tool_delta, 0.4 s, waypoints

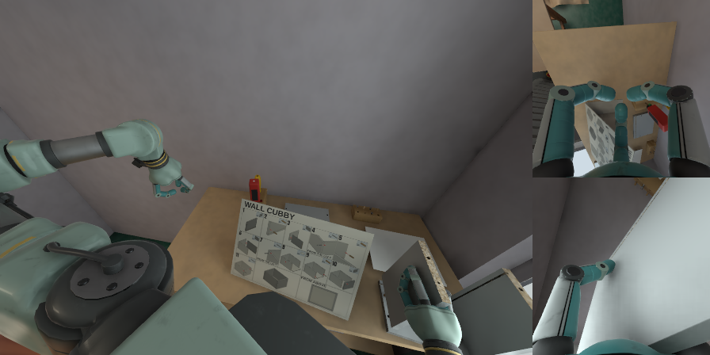R 396 494 212, 27 0 96, -96 6 27, 7, tips 0 -18 146, 4 8 142, -5 7 143. L -300 417 451, -1 96 27, -25 -26 93, 18, tips 0 17 132, 15 -9 132, -15 -9 132. Base. Head 39 39. Camera 1511, 0 63 78, 100 0 0

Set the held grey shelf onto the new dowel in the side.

R509500500499501497539t500540469i466475456m538475451 L500500500500500500501t500501500i499501500m500500500 B500500500
